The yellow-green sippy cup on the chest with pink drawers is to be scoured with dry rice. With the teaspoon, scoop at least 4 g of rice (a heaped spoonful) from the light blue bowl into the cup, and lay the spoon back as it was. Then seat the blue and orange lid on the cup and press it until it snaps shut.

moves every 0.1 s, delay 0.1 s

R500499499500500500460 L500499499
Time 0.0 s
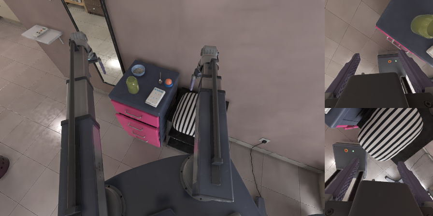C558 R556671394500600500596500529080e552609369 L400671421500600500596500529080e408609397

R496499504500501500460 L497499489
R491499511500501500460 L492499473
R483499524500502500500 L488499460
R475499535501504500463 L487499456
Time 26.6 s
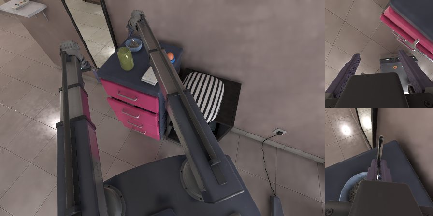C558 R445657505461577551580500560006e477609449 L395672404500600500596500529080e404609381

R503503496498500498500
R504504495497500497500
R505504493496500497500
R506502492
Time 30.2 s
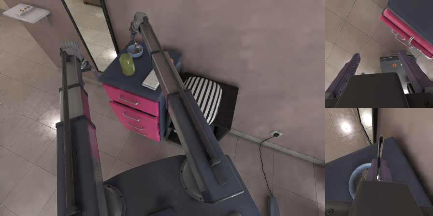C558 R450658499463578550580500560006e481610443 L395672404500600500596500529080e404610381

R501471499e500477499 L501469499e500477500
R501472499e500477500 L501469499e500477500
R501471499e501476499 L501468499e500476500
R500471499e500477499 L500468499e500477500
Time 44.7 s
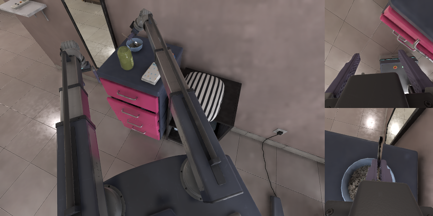C558 R445657494444576531533486593006e487609450 L395672404500600500596500529080e404609380

R500480499e500482500 L500480499e500482500
R501474499e501478499 L500474499e500478500
R501469499e503476498 L500469499e500476500
R501467499e504476498 L501467499e500476500
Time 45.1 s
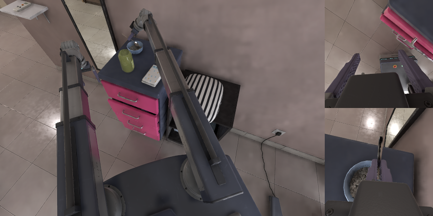C558 R445657494444576531533486593006e487609450 L395672404500600500596500529080e404609380

R500470499e502476499 L501468499e500476500
R500471499e500477499 L501468499e500477500
R500472499e500476500 L500469500e500476500
R500472498e500477500 L500469500e500477500
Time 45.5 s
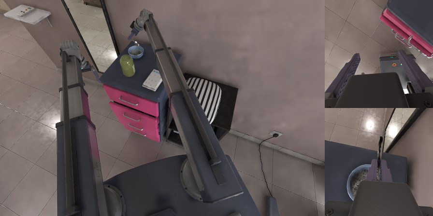C558 R445656494442575532533486593006e488609449 L395672404500600500596500529080e404609380

R500472498e500476500 L500469499e500476500
R500471499e500477500 L500469498e500477499
R500470499e501476500 L500468499e500476499
R501471499e501476500 L500468499e500476500
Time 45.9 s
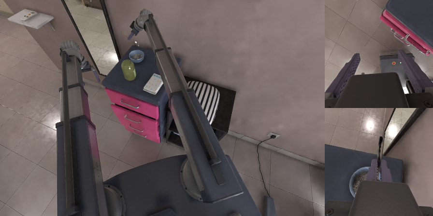C558 R445656494443575532533486593006e488609449 L395672404500600500596500529080e404609380

R501475499e499477501 L501472499e500477500
R500481499e497479502 L501478499e500479500
R500489499e497488502 L501487499e500488500
R500496499
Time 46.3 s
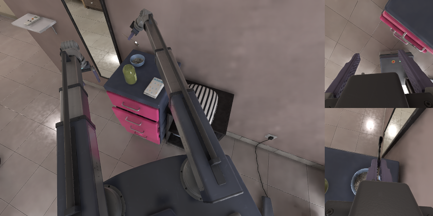C558 R445657494443576532533486593006e487608450 L395672404500600500596500529080e404608381

hold
hold
hold
R499503499499500496500
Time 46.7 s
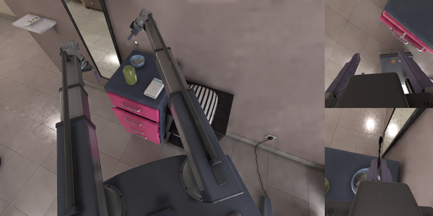C558 R445657494444576531533486593006e487609450 L395672404500600500596500529080e404609380

R498508499498500492500
R494512495497500489500
R493514488496500488500
R491514478495499487500
